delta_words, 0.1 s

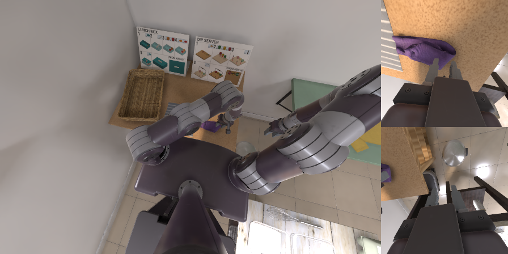R 455 692 229, 0 100 1, 97 0 -24, 34. L 206 835 339, -16 99 4, 95 17 -26, 30. Base. Camera 1693, 0 93 36, 100 0 0

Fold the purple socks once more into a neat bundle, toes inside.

R right 1 L left 4 down 8 away 2 tipaway 0 open 28 B500500500
